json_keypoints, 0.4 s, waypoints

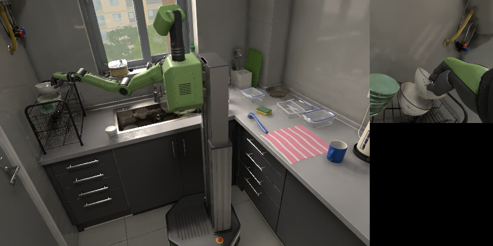R 805 -471 1198, 62 -28 -73, 67 -30 68, 0, tips 17 44 123, 21 57 126, 5 54 125, -12 56 121. Base. Camera 184 1098 1710, -10 -85 -51, -98 17 -8
{"arm": {"points": [730.2, -437.0, 1285.4, 798.2, -467.9, 1191.0, 811.6, -473.9, 1204.7], "thumb": [16.8, 43.6, 122.8], "index": [21.1, 57.3, 125.8], "middle": [5.2, 53.7, 124.8], "ring": [-11.8, 55.6, 121.3]}, "base": [0.0, 0.0, 0.000]}

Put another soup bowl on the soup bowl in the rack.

{"arm": {"points": [733.0, -437.6, 1274.9, 803.1, -468.3, 1181.8, 816.2, -474.1, 1195.8], "thumb": [13.1, 73.7, 105.8], "index": [18.8, 29.4, 110.8], "middle": [5.0, 40.7, 116.9], "ring": [-11.3, 50.5, 119.3]}}
